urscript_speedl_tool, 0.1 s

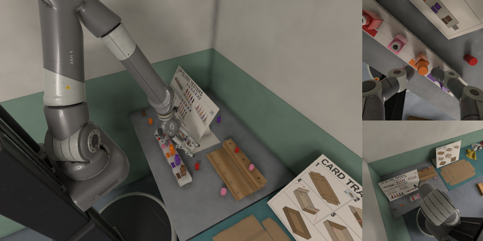R -71 714 547, 6 100 -3, 90 -6 -43, 27, tips 0 -26 176, 30 120 161, 0 24 178, -30 121 160. Base. Camera 831, -2 72 70, 100 3 0

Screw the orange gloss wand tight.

speedl(in_tool([0.000, 0.000, 0.000, -0.01, 0.14, -2.22]), a=5)
rq_move(209)
set_thumb([0.000, 0.000, 0.000])
set_index([0.000, 0.000, 0.000])
set_middle([0.000, 0.000, 0.000])
set_ring([0.000, 0.013, -0.006])
set_base([0.000, 0.000, 0.00])
